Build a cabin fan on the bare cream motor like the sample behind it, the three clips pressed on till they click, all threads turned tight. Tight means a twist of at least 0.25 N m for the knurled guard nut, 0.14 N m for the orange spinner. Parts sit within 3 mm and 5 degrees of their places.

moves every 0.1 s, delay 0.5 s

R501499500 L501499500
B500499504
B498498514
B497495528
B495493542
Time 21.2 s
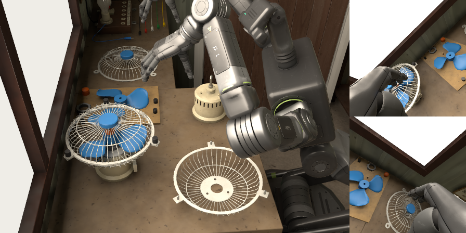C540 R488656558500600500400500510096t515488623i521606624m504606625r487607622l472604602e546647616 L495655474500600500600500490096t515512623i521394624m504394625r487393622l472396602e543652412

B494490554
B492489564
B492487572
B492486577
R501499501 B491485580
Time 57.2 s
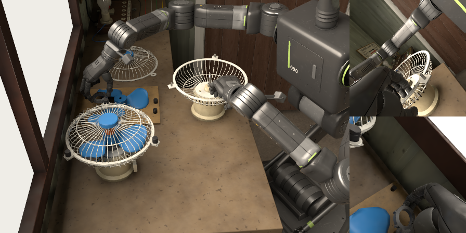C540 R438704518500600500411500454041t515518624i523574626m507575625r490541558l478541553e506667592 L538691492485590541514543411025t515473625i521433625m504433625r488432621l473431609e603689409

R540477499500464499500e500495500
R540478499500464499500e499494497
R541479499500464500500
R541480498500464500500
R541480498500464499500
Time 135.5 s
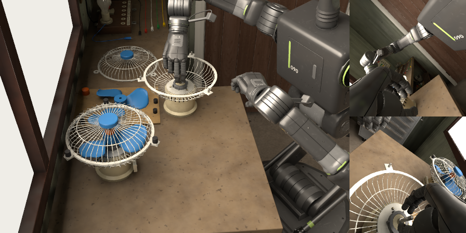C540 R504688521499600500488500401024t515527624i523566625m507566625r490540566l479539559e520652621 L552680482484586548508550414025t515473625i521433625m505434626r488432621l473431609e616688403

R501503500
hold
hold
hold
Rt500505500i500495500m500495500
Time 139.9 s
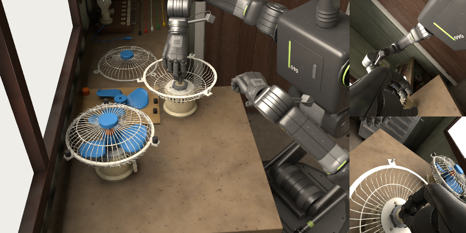C540 R504690523500600499488499401000t515547621i524547623m504549621r490541560l478541554e520654622 L552680482484586548508550414025t515473625i521433625m505434626r488432621l473431609e616688403

Rt506527481i500486493
Rt507528480i503485492m501492496
Rt508527480r500500499
Rt507526481i504486493m501492495
Rt505512490i506495498m500498499r500500502l500500501
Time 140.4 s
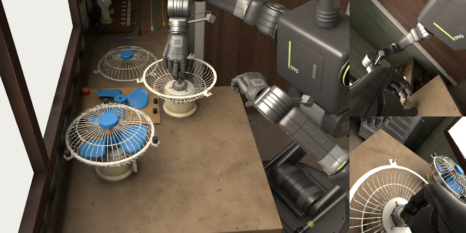C540 R504690523500600499489499401000t512548621i519550624m502549621r490542558l479541553e521654623 L552680482484586548508550414025t515473625i521433625m505434626r488432621l473431609e616688403

Rt502488500i509512504m500512504r500500504l501498503
Rt501472503i508523505m500523507r500499504l500499506
Rt499471504i506525505m500523506r500497504
Rt500481503i502515501m502516502r500498504l500500503
Rt501494501i500504499m502504499l500500502
Rt501500501i498499498m502499499
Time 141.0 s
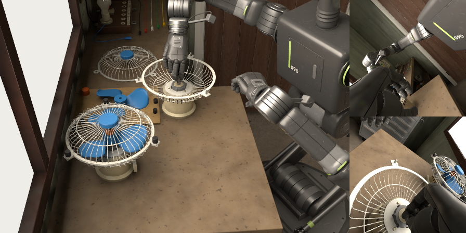C540 R504690523499600499489499401000t510548618i517549623m502550621r490542558l479541553e521654622 L552680482484586548508550414025t515473625i521433625m505434626r488432621l473431609e616688403

Rt501502502i498498499m502497500r500501501
Rm502497499
Rt501502501i499499499
Ri499499499
Rt501501500m501499500
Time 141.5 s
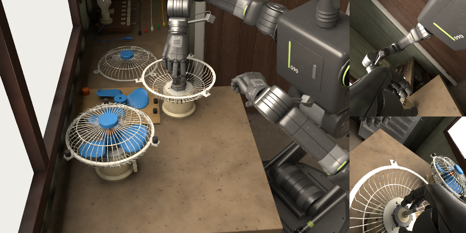C540 R504690523499600499488499401039t512520622i527573628m503575627r490539565l478539559e521654623 L552680482484586548508550414025t515473625i521433625m505434626r488432621l473431609e616688403

Rt501498501i500502500m500502500
R501501498501504500500t501493501i500508500m500507500
R500505495502511499500t501488501i499512500m500512500
R499506493502517499500t501489500i499511499m501511499
R498503494500521499500
R498500495500522500500m500503500
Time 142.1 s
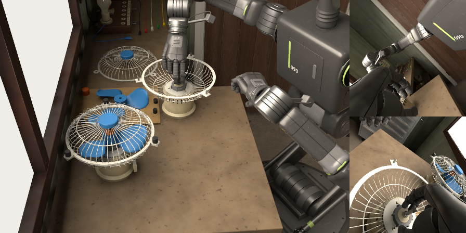C540 R504690523499600499488499401033t514523623i524571626m506571626r490540566l478539560e521654623 L552680482484586548508550414025t515473625i521433625m505434626r488432621l473431609e616688403

R499500496500522500500
R500501497500522501500
R500502499500521501500
R501503500500517500500e498495493
R501505500500512500500
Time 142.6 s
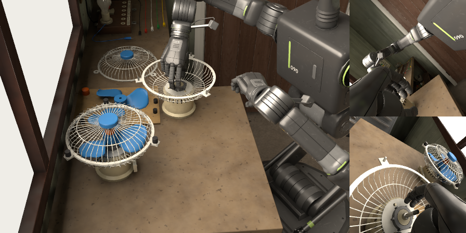C540 R503692521501600500465501406058t515510624i523584625m506584625r490540566l478539560e519653621 L552680482484586548508550414025t515473625i521433625m505434626r488432621l473431609e616688403

R501506500500507500500
R501507500
R501506500
R502506501
R502507501m501501500
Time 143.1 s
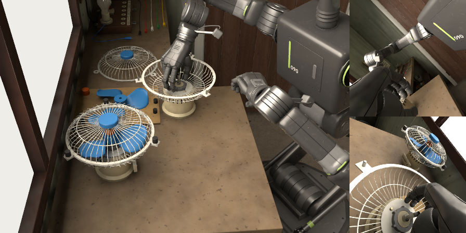C540 R502694520501600500436501423060t515510624i523584625m506584625r490540566l478539560e518651618 L552680482484586548508550414025t515473625i521433625m505434626r488432621l473431609e616688403

Ri501501501
hold
Rt500499501m501501501
Ri501502500
R502506501m500501501
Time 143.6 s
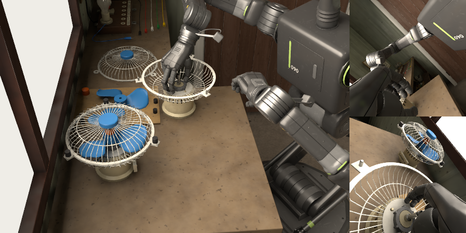C540 R502695519500600500432500426059t515510624i523583625m506584625r490540566l478539560e518651617 L552680482483586548508550414025t515473625i521433625m505434626r488432621l473431609e616688403

R502502502i501503500
R502498503
R502498503
Ri500502500
Ri499499500
hold
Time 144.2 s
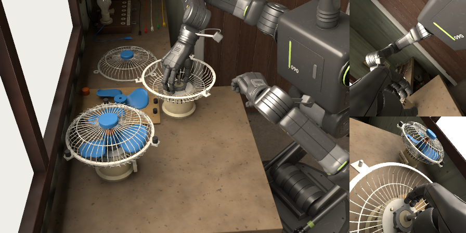C540 R502695519500600500432500427059t515510625i524583625m507584625r490540566l478539560e518651617 L552680482484586548508550414025t515473625i521433625m505434626r488432621l473431609e616688403

Rm499499500
hold
hold
R500499501m500499500
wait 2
Rt500498500m500499500
Rt500504500i500495500m500493500
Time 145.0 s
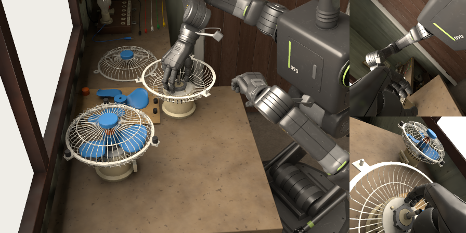C540 R502695520501600500433501426061t515509625i524585626m506585626r490540566l478539560e518651618 L552680482483586548508550414025t515473625i521433625m505434626r488432621l473431609e616688403

R501500500499500501500t500510500i500489500m500488500
Ri500489500m500487500
Rt500510499i500488499m500494499
Rt500503500i500499500m500498499
Rt501519496i499491498m500489496r500500499l501500499
Rt504538488i498481495m499480493r500500497l501500497
Rt506550478i498473492m499473489
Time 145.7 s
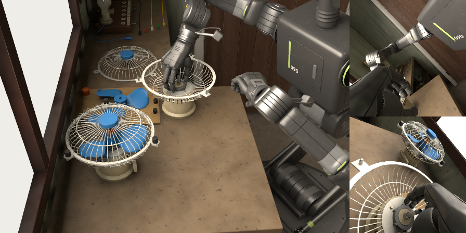C540 R502695520500600500433500426052t515512625i524580626m506578626r490540566l478539560e518651618 L552680482484586548508550414025t515473625i521433625m505434626r488432621l473431609e616688403

Rr500500497
Rt507549477i498471490m498471488r500500497l501500498
Rt507549477l501500498
Rr500500497l500500498
Rt508548478i498472491m499472489r500500497l500500498
Rt508547480i498473492m499474490l500500498
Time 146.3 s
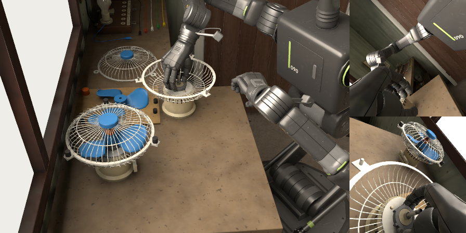C540 R502695520500600500433500426039t514520624i523574625m507574625r490540563l479539557e518652618 L552680482484586548508550414025t515473625i521433625m505434626r488432621l473431609e616688403

Rt507544482i498475493m498475491r500501498l500501498
Rt506542483i498476493m497476491l500501498
Rt506540485i498477494m498478492r499501499
R501498501t506537487i499479494m499479492r499501499l500501499
R501496501l500501499
R501494500t506536488i499479495m498479493r500501499
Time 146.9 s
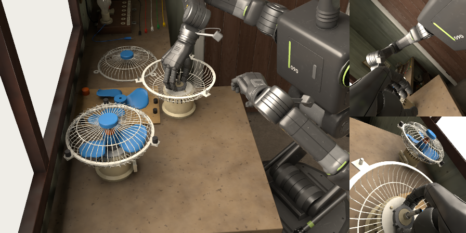C540 R502695520500600500433500426039t514519624i523573625m508573625r491540558l479540553e518652618 L552680482484586548508550414025t515473625i521433625m505434626r488432621l473431609e616688403

R502492500t506537487r500501499l500501499
R502489500t506538487i498479494m498479492r500502499
R502487500
R501487500t504536488i499480494m498480492
R501489499t501535489i499480495m498482493
R501487499t501534489i499481495
Re500496499
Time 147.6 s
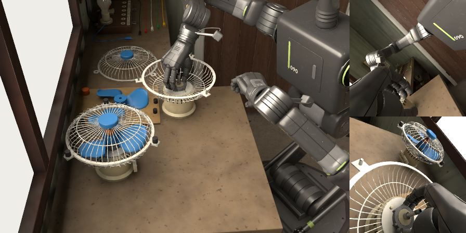C540 R502695520500600500433500426040t515519624i523574626m507574626r490542556l478542551e518651618 L552680482484586548508550414025t515473625i521433625m505434626r488432621l473431609e616688403

Rt501534489
Rt501537488i500480495m500481493
Rt502539486i499478494m500480492
L502499500
Ri499479494m498480492
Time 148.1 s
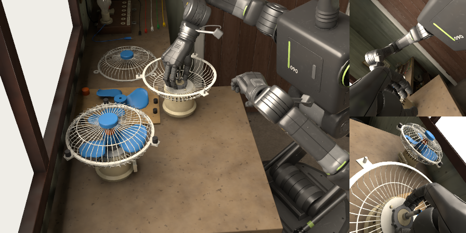C540 R502693521500600500433500426040t517518625i522573626m506572626r490543556l478542551e518651618 L552680482484586548508550414025t515473625i521433625m505434626r488432621l473431609e616688403

R502493499t502538487
hold
Rt503537488i499480495m498481493
hold
hold
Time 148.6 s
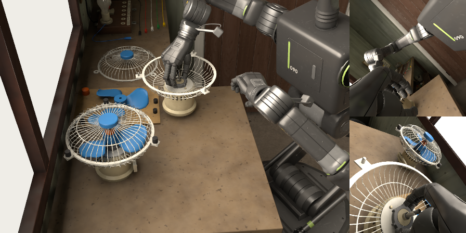C540 R502692520500600500433500426040t517518625i523573626m508572626r490543556l478542551e518650618 L552680482484586548508550414025t515473625i521433625m505434626r488432621l473431609e616688403

R502499500t501519496i499490498m499490497
Rt499500500i500500499m501500500
Rt500499500i500501500m500501500
Rt500496500i500504500m500503500
Rt500492500i500508501m499508500r500499502l500499501
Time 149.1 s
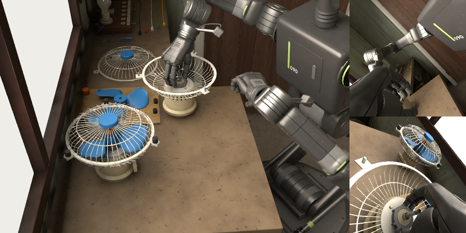C540 R502691520500600500433500426040t517518625i523573626m507573626r490543556l478542551e518650618 L552680482484586548508550414025t515473625i521433625m505434626r488432621l473431609e616688403

Rt499490500i501512500m500512500r500498506l501498505
Ri501509500r500498504l501497505
Rt499496500i501504500r500498506l501498506
Rr500499505l500500503
Rl500500503
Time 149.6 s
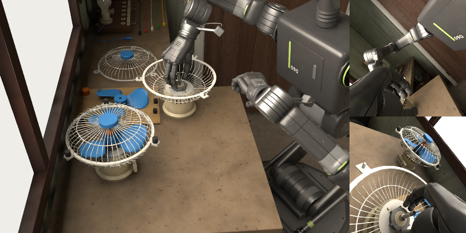C540 R502691520499600499433499426041t516518625i523574626m507573626r490543556l478542551e518650618 L552680482483586548508550414025t515473625i521433625m505434626r488432621l473431609e616688403

Rm499500500
Rr500500501
Rr500500501l501500501
hold
hold
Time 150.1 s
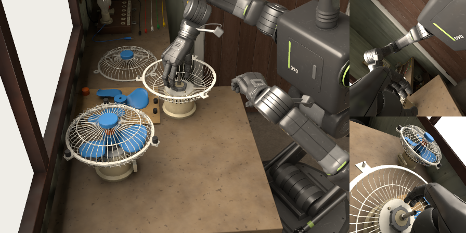C540 R502691520500600500433500426061t515509625i524584626m507585626r490540564l478539558e518650618 L552680482484586548508550414025t515473625i521433625m505434626r488432621l473431609e616689403

R501502500500504500500
R501504499500508500500e498496495
R502506499e498497495
R501505500e500497497
R501505501e500501499
R501503501
R501501500
hold
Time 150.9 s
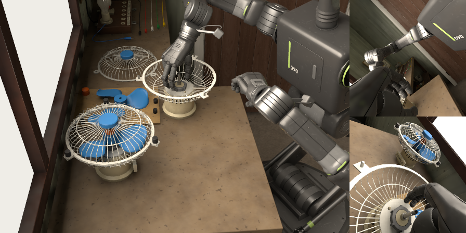C540 R502693520500600500429500430061t515509625i524584626m506585626r490540566l479539560e518650617 L552680482484586548508550414025t515473625i521433625m505434626r488432621l473431609e616688403

hold
hold
R501499500501501500500t500505500i500496500m500494500
Rt500511500i500490500m500488500
Rt500511500i500489500m500487500
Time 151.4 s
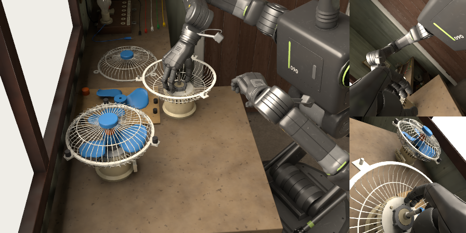C540 R502695520500600500428500431061t515509625i524584626m506585626r490540566l479539560e518650617 L552680482484586548508550414025t515473625i521433625m505434626r488432621l473431609e616689403

Rt500511500i500488500m500489500
Rt500500499i500498499m500498499
Rt501519496i499490497m500490496r500500498l500500499
R502500501t503539487i498481494m499481492r500500497l500500497
Rt505551478i497474492m499474489
Rr500500497l501500497
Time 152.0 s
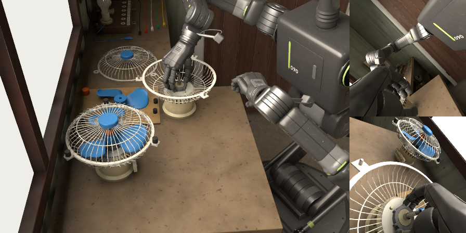C540 R502695520500600500427500432044t515516625i524575626m506575627r490540566l479539560e517649616 L552680482484586548508550414025t515473625i521433625m505434626r488432621l473431609e616688403

Rt507550477i498472491m498473489r500500497l501501498
R501497500l501501498
R501495500r500500497l500500498
R501493500
R501491500t508548478i497473492r500501497l500500498
R501489500499500501500t507547480m498474490l500501498
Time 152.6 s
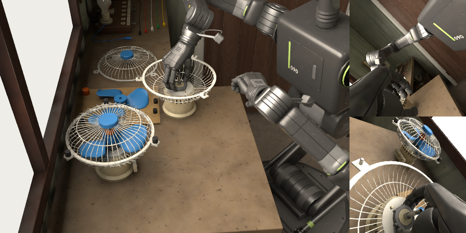C540 R503695520500600501427501432039t514519624i523574625m507574625r490540563l479539557e517649616 L552680482484586548508550414025t515473625i521433625m505434626r488432621l473431609e616688403

R501488500t507545481i498475493m498475490r500501498
Rt505543483i498476493m498478491l500501499
R502491499t503540485i499479494m498480492r499501499l500501499
Rt503537488i499480495m498482493
Rt502535489i499481496m499483494r500501499l500501499
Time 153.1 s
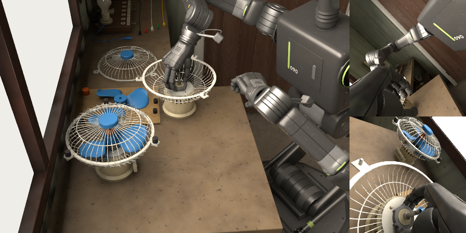C540 R502695520501600501427501432039t514519624i524574625m507574625r490540559l479540554e517649616 L552680482484586548508550414025t515473625i521433625m505434626r488432621l473431609e616688403

R501488500t502534490i499482496r500501499
Rt502533490i499483496m499484494
Rt501532490r500501499
hold
R502495499t502537488i499480494m498481493
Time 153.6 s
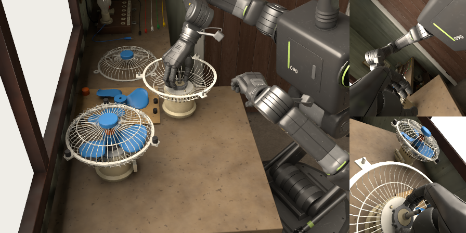C540 R503693520500600500427500432040t517518624i523574626m507573626r490542557l478541551e518649616 L552680482484586548508550414025t515473625i521433625m505434626r488432621l473431609e616688403

R504494499500499500500t503539486i498478494m498480492
R508494498t504540486
R514494498500497500500
R519494496500496500500m499480492
R524494495500495500500
